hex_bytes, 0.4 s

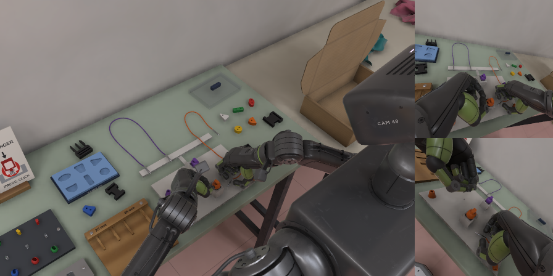R 132 896 657, -10 99 -7, -84 -5 54, 6, tips 18 32 107, 18 62 108, 7 43 74, -10 41 66, -21 39 60. L 65 828 601, 67 60 42, 63 -16 -76, 0, tips 16 -41 103, 20 -51 106, 7 -45 65, -10 -42 58, -22 -40 53. Base. Camera 901, 6 74 67, 100 -8 0

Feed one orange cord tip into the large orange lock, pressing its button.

800800800800800800FFF8018317FE80D7C07F8800800800800800800800800800800800800800800800FFF7E988A86A7E577E8718017FA7CE8017F37E97F67E77D4800800800
